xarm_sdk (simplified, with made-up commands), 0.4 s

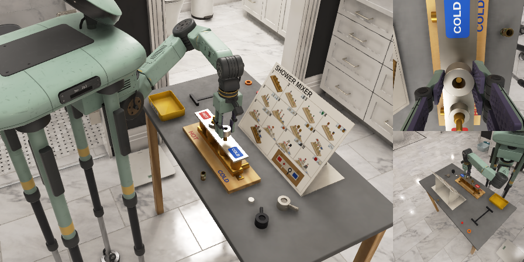R 422 -313 155, 0 0 -100, -94 35 0, 36. Base. Camera -396 -980 1022, 55 54 -64, 70 -71 0
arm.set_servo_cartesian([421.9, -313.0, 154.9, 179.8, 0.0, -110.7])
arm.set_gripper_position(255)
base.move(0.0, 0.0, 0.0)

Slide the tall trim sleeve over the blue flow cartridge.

arm.set_servo_cartesian([421.7, -313.2, 143.6, 179.8, 0.0, -110.7])
arm.set_gripper_position(217)
